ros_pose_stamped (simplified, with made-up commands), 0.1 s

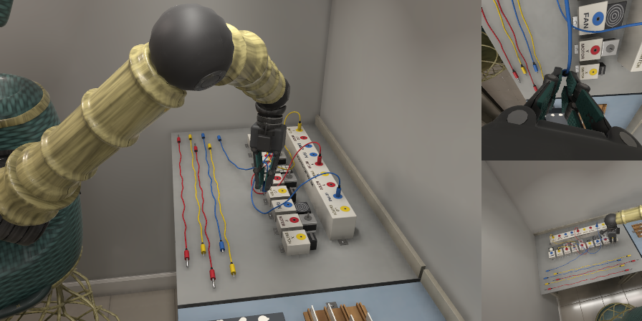R 638 -198 180, -13 -15 -98, 76 -65 0, 12. Base. Camera 175 -1055 810, 36 78 -51, 91 -42 1
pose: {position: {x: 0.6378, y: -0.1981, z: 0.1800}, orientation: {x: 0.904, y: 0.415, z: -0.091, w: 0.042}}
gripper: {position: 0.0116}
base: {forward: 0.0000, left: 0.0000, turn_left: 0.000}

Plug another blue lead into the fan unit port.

pose: {position: {x: 0.6553, y: -0.1892, z: 0.1827}, orientation: {x: 0.930, y: 0.369, z: -0.002, w: 0.005}}
gripper: {position: 0.0000}
base: {forward: 0.0001, left: 0.0000, turn_left: 0.000}
